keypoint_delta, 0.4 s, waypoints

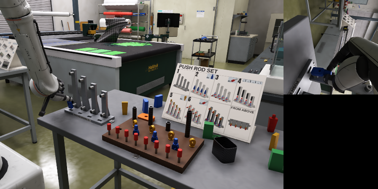R -376 402 1056, 44 53 72, -83 -5 55, 0, tips 21 52 176, 23 83 178, 9 64 89, -14 60 80, -31 60 72. Base. Camera 462, 1 33 94, 100 -2 0

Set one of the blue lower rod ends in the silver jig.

R501508499497497504505498499t501514496i502488496m500500500r499500501l501500500 B500500500
